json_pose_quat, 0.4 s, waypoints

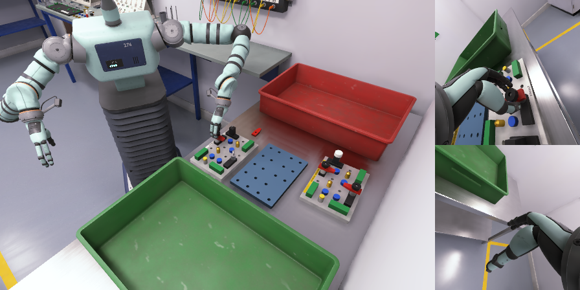R 508 -291 192, 0 0 -100, 100 0 0, 81, tips 13 -10 103, 18 89 104, 3 90 105. L 473 300 77, -1 1 -100, -79 61 1, 35, tips 13 -15 105, 20 -63 105, 5 -62 105. Base. Camera 1290 37 783, -71 23 -67, 33 94 -3
{"right": {"position": [0.508, -0.291, 0.192], "rotation": [0.002, -0.708, -0.706, -0.001], "gripper": 0.081, "thumb": [0.013, -0.010, 0.103], "index": [0.018, 0.089, 0.104], "middle": [0.003, 0.090, 0.105]}, "left": {"position": [0.473, 0.300, 0.077], "rotation": [0.003, 0.440, -0.898, -0.005], "gripper": 0.035, "thumb": [0.013, -0.015, 0.105], "index": [0.020, -0.063, 0.105], "middle": [0.005, -0.062, 0.105]}, "base": [0.000, 0.000, 0.000]}

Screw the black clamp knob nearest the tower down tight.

{"right": {"position": [0.508, -0.291, 0.193]}, "left": {"position": [0.473, 0.299, 0.078], "rotation": [0.002, 0.757, -0.654, -0.001], "gripper": 0.034, "thumb": [0.013, -0.016, 0.104]}}
